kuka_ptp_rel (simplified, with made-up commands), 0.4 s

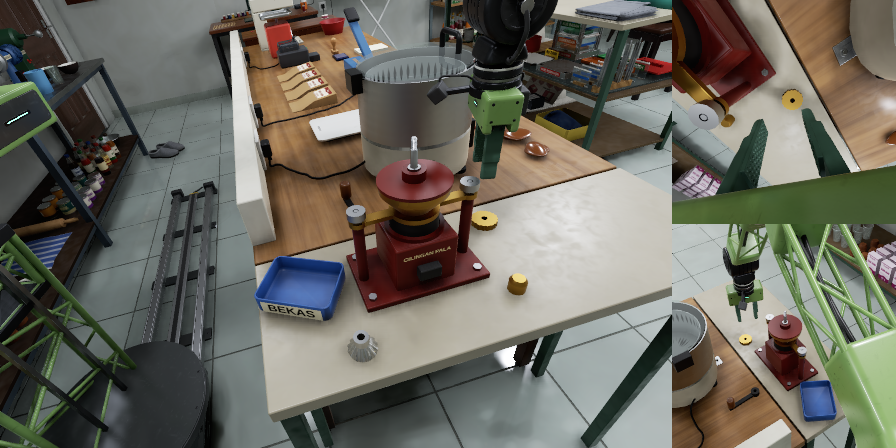R joints -3 62 83 0 35 7, 993 42 132, 0 0 -100, 9 100 0, 45. Torso joints 875. Base. Camera 788 -480 461, -8 78 -62, 99 0 -13

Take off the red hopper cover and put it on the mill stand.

PTP_REL {A1 1.69, A2 -7.68, A3 7.76, A4 -0.27, A5 -0.38, A6 -2.18}
